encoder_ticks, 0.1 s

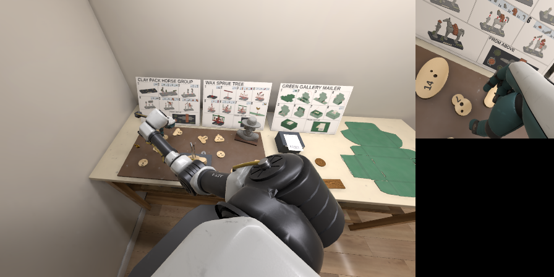R joints 35 -2 65 -27 -72 61, 626 -279 94, 15 12 -98, 57 -82 -1, 34, tips 15 13 125, 15 80 125, 7 43 74, -10 40 66, -22 39 59. Torso joints 446. Base. Head -45 50. Camera 47 -58 694, 45 -45 -77, -71 -71 0
2446,2029,2793,1745,1230,2748,34,15,13,125,15,80,125,7,43,74,-10,40,66,-22,39,59,446,0,0,2048,1535,2616

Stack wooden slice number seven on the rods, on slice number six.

2472,2022,2695,1710,1283,2787,33,15,13,125,14,81,125,7,43,74,-10,40,66,-21,39,60,446,0,0,2048,1536,2616
